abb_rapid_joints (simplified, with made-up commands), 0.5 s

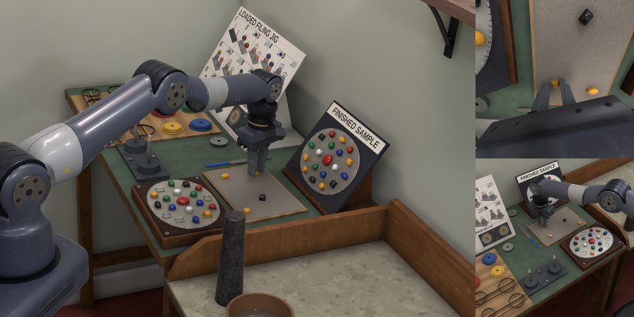R joints 21 80 18 0 81 90, 698 -242 29, 0 1 -100, -93 36 0, 23. Torso joints 505. Camera -943 -818 972, 83 32 -47, 39 -92 7
MoveAbsJ [20.9,80.4,18.3,0.3,81.4,90.1], v10, fine, tool0;
g_MoveTo 23.2;
Set_torso [505.0];

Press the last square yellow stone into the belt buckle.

MoveAbsJ [20.9,80.7,18.1,0.2,81.4,90.1], v10, fine, tool0;
g_MoveTo 0.2;
